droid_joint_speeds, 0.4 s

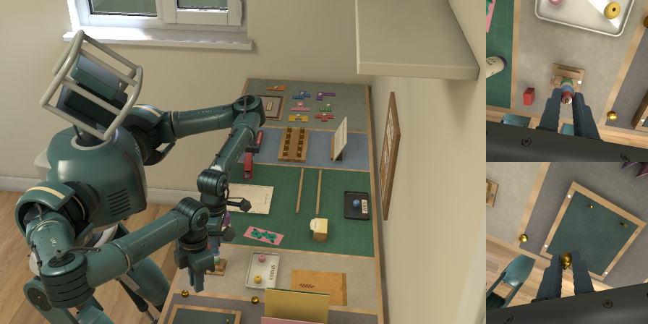R joints 112 45 -103 117 -74 86 -162, 385 -159 139, -1 0 -100, 79 -62 0, 15. L joints 103 24 -101 117 98 -80 103, 345 38 82, 0 0 -100, 19 -98 0, 17. Torso joints 304. Base. Camera 853 -1018 1104, -31 78 -54, 93 36 -2

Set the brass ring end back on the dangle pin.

[0.00, 0.00, 0.00, 0.00, 0.00, 0.00, 0.00, 0.93, 0.01, 0.00, 0.01, 0.00, 0.01, -0.01, 0.00, 0.75, 0.000, 0.000, 0.000, 0.000]
